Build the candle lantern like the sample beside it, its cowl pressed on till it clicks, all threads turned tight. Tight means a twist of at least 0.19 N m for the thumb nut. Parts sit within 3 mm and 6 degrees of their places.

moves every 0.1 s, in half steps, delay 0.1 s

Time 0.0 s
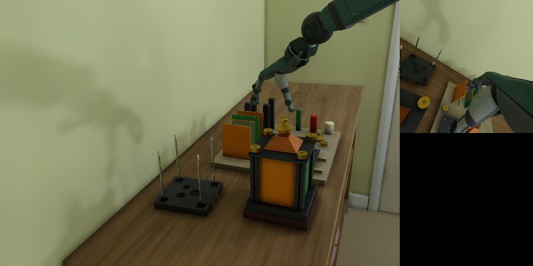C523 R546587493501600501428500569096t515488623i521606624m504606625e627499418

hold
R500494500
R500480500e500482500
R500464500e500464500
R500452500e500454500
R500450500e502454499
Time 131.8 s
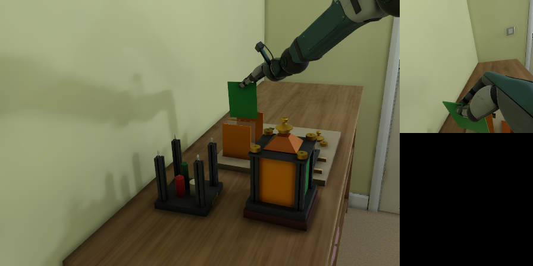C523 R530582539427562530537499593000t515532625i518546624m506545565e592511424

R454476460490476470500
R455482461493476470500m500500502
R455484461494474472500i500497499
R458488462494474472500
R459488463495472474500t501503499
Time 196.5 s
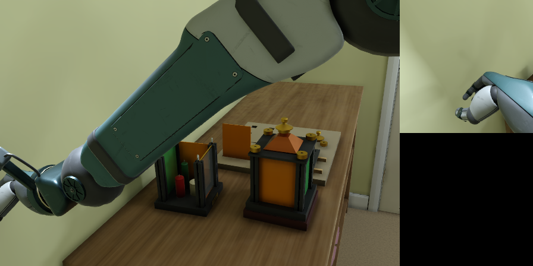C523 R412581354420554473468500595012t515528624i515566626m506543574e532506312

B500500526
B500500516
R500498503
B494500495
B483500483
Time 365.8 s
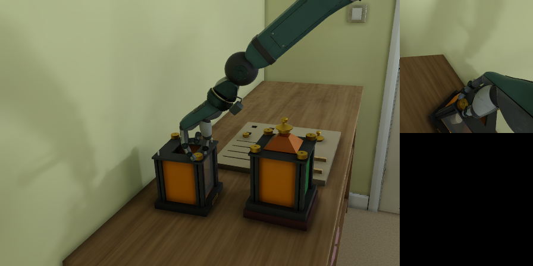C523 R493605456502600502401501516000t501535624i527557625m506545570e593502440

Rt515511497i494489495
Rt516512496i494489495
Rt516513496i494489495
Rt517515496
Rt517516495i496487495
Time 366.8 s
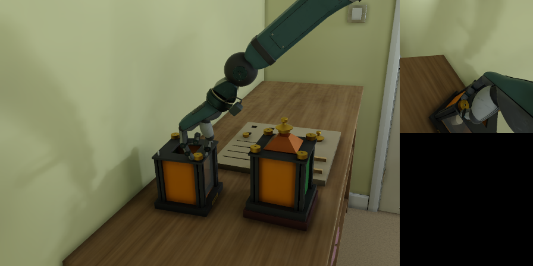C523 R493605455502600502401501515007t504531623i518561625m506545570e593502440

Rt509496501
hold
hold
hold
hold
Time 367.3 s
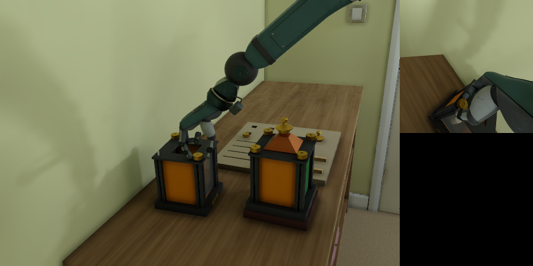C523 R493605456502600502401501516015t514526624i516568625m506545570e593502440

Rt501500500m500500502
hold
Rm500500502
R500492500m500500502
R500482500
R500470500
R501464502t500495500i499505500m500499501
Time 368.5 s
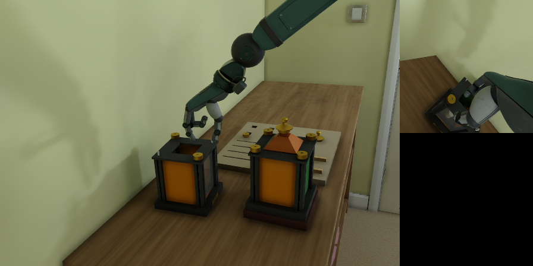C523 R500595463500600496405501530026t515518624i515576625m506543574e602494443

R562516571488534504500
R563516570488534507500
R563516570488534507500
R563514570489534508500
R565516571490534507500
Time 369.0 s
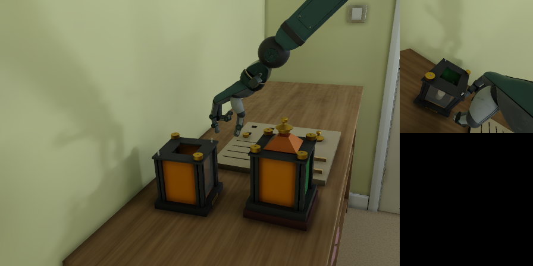C523 R516599481491599486418501558026t515518624i515576625m506543574e609490449

R565518571492534509500
R563522570492534509500
R565536569492534509500
R563550565493532510500
R552564556494526509500
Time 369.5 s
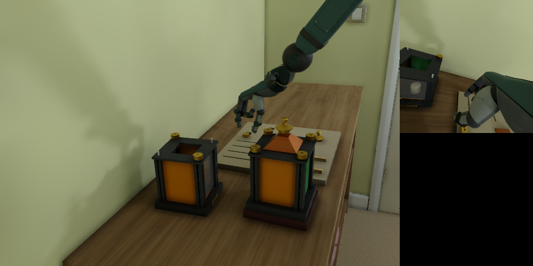C523 R532606498478596482440501580026t515518624i515576625m506543574e613490457

R541574544498520507500
R527582529498514504500
R517582519500508503500
R508572511
R504556505500502500500
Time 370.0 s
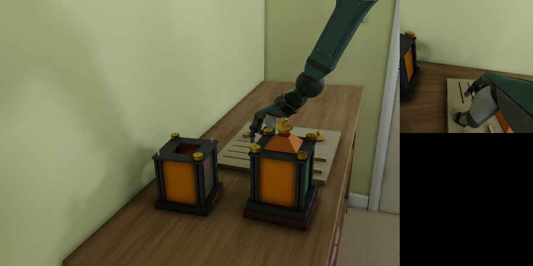C523 R539626507470594483452500588026t515518624i515576625m506543574e605502467

R504534502
hold
hold
R500498500
hold
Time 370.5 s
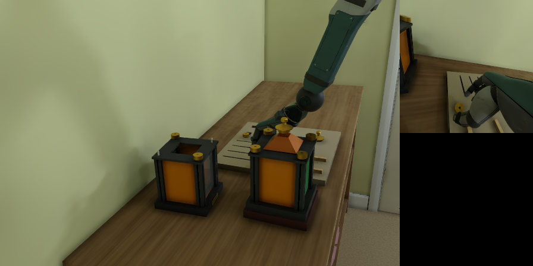C523 R539632507470594483452500588026t515518624i515576625m506543574e604505468

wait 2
R498514501
R497530502
R497534502501500502500
R500528500
R502516499
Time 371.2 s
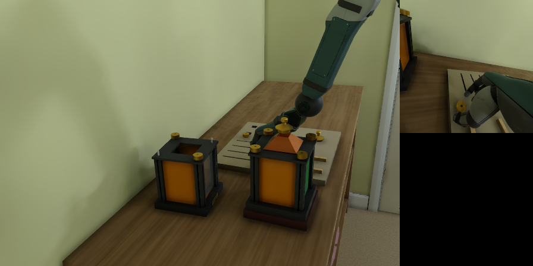C523 R539637507470594484452500588026t515518624i515576625m506543574e601509470

hold
hold
Rt500507500i500495500
Rt500513500i500489500
Ri500489500
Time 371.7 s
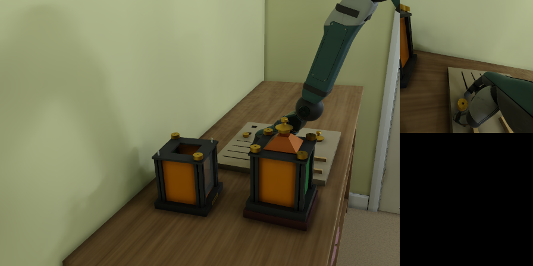C523 R539639507470594484452500588019t515523624i515572625m506543574e601510471

Rt500511500i501489500
Rt500501500i500498500
Rt501506498i501493498m500500499
Rt501512496i502488496m500500497
Rt502516495i503485495
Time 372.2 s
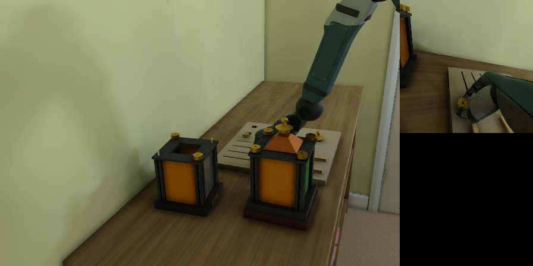C523 R539639507470594484452500588008t515530624i515564625m507543573e601510471

Rm500500497
Rt501516495i502485495m500500497
Rm500500497
Rm500500497
hold
R500494500t502515495m500500497
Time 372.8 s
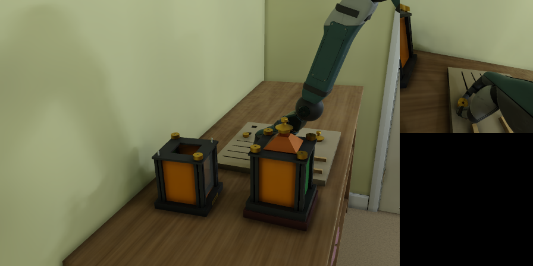C523 R539639507470594484452500588007t515531624i516564625m507543568e601510471

R500472500
R500444500
R496422498500498500500m500501498
R491412494
R482410489499496498500
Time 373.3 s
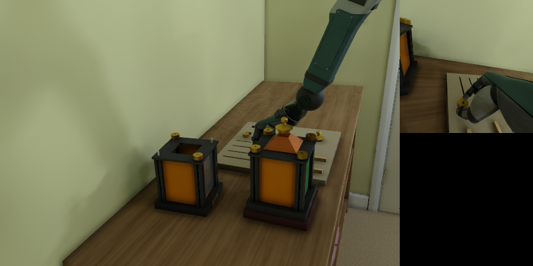C523 R538626507470594484452499588008t515531624i516564625m507544564e607500466

R472414483499494498500
R460420478500492500500
R450426470500490500500
R432434461500486500500
R418444455500484500500
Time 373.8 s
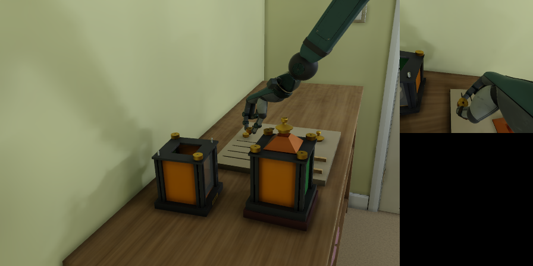C523 R529605502471594482446500584008t515531624i516564625m507544564e612491456

R408462449500484500500
R403476446500484500500
R401486442500484500500
R401492442501484502500
R402494441500484503500
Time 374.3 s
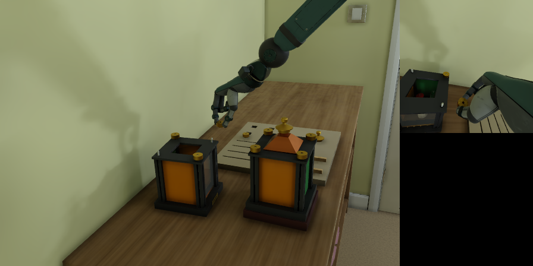C523 R505597488475594477434500575008t515531624i516564625m507544564e603496452

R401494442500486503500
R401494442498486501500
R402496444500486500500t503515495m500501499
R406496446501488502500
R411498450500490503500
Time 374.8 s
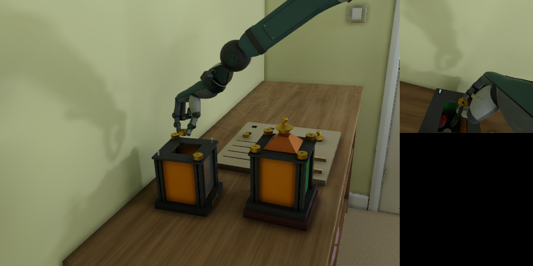C523 R479596473478594474424500565008t516531624i516564625m507545563e589510447

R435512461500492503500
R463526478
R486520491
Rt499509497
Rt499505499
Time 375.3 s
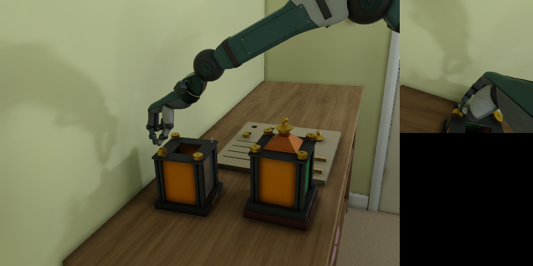C523 R468599466479594473421500562000t518542620i517553621m507545563e584519446

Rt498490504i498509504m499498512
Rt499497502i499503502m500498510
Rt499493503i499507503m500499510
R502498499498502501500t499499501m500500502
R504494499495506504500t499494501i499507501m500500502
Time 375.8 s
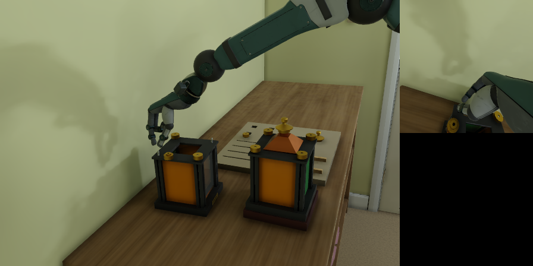C523 R468599466478594473422499562000t516536624i516559625m507543573e584518446

R508494497490512507500t499489500i499510500
R512498496487518513500t500486500i499511500
R514500495484520515500
R514504495482522519500i500505500
R515504493483520521500i500502500
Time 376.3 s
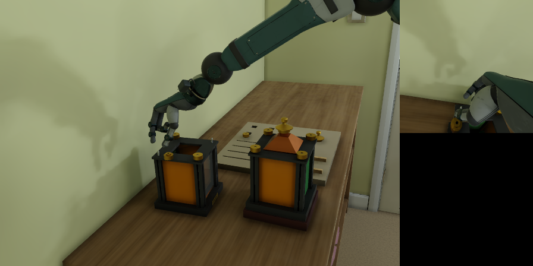C523 R470598465465588467431500572020t515522624i515572625m507543575e587513445

R517506492483520521500
R517504492481518522500
R515506493483518523500
R515506493484516525500
R517506492484514525500
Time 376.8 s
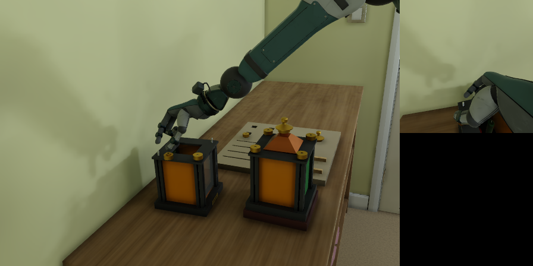C523 R473599463442572462444500583022t515521624i515573625m507543575e589509444

R517504492484512522500
R512504493489508518500
R506504495494504512500
R503502498496502505500
hold
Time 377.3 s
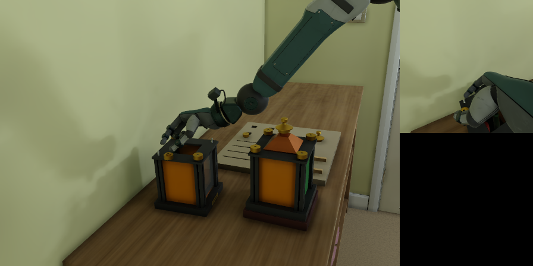C523 R475599462429558460451500587022t515521624i515573625m507543575e589509444

hold
hold
hold
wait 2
R500512500
R500524500
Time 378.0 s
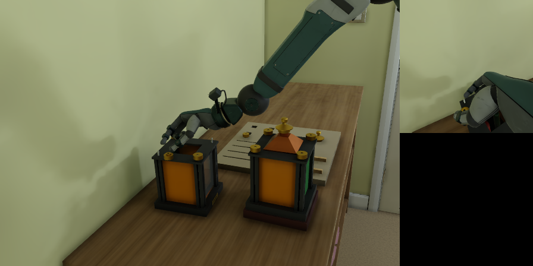C523 R475600462429557460451500587022t515521624i515573625m507543575e589509444

R499528498
R499522498
R500518500
R501514502
hold
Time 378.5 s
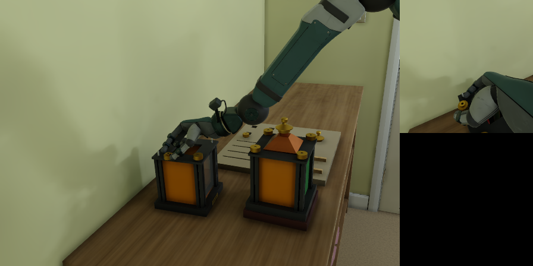C523 R475606461429557460451500587022t515521624i515573625m507543575e586513445

R500502500
Rt500506500i500495500
Rt500512500i500489500
R500502500i500489500
Rt500501500i500498500
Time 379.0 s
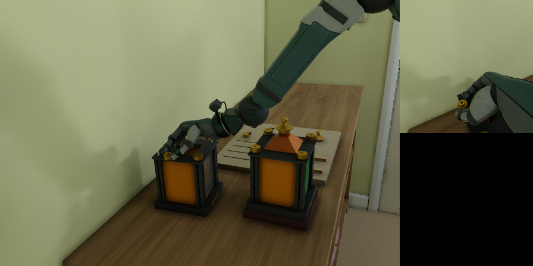C523 R475606462428557460451500587011t515529624i515566626m507543575e586513445

Rt501504499i501495499m500500498
Rt501507497i501492497m500500497
Rt501509497i501491497
Rt501510497i501489497m500500497
Rt501508498i501492498m500500497
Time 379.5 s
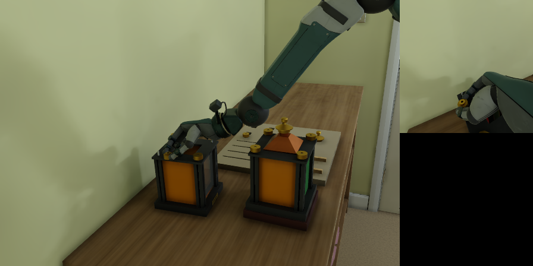C523 R475606462428557460451500587009t515530623i516565625m507543572e586513445

Rt500504500i500495499m500500497
Rt500506499i500494498m500500497
Rt500506499i500495499m500500497
R500494500t501507498i501493498m500500497
R500486500t501509498i501492498m500500497
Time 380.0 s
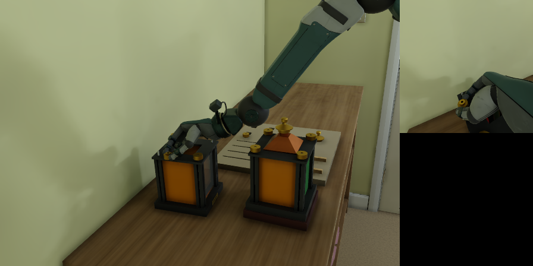C523 R475606461429557460451500587009t515530624i515565625m507543567e586513445

R499478498t501507498i501493498m500500497
R499474498t501504499i501495499m500501498
R500470500
R500472500m500501500
R500482500t501505499i500495499m500500501
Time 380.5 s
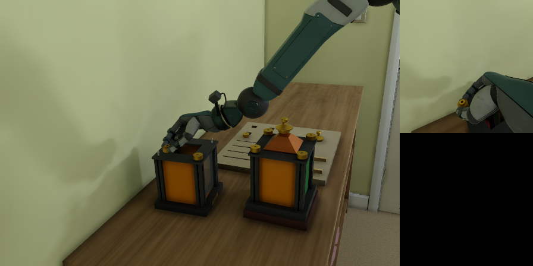C523 R475599461429557460451500587010t515530624i516565625m507544564e589509444

hold
R500500500
hold
hold
hold
R518486494504498495500
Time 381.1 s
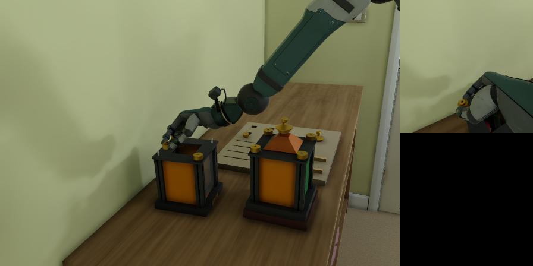C523 R475598461429557460451500587010t515530624i515565625m507544565e589509444

R539472488506496491500
R549462485509494488500i501493498
R549462485507494487500i501494498
R548462484507492487500t501506499i501493498
R551462484507492487500t501506499i501494499
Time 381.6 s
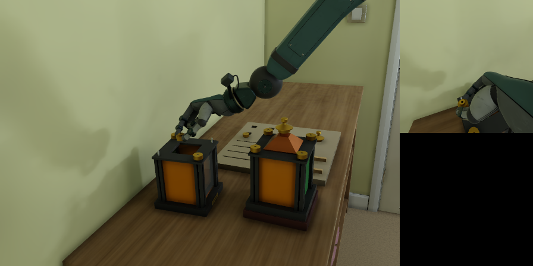C523 R487590458437567461447500585010t515530624i515565625m507544565e599496441

R552464486509492486500t501507499i501493499m500501499
R552466488511490484500t501508498i501491498
R555472496512490483500t501509497i502490497
R558480506514490479500t501510497i502488497m500500499
R560492522518488474500t501512497i502487496
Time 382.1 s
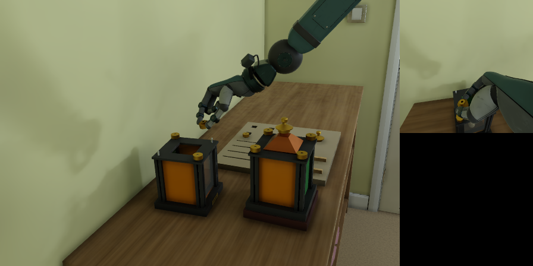C523 R502583457450579463440499580009t515530624i516564625m507545564e612485439

R558504536521484471500
R554512544522482473500
R552516546522482476500
R552516546522480476500
R550516545523478477500t501510497i501490497
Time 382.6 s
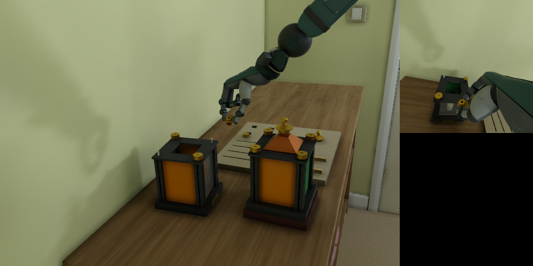C523 R518586468476594475428500569009t515530624i516564625m507545563e618482441

R548514544523476480500t501506499i501494499
R547514542524476482500t501505499i501495499
R546514540524474482500m500500501
R546516538522474483500
R545514539523474485500
